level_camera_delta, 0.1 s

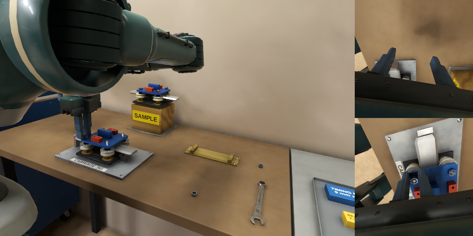R -270 284 650, 0 100 0, 41 0 91, 18. L -376 213 824, 0 100 0, 63 0 77, 70. Base. Camera 365, 2 32 95, 100 -6 0

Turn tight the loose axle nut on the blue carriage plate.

R507500488500500500500 L500500500 B500500500
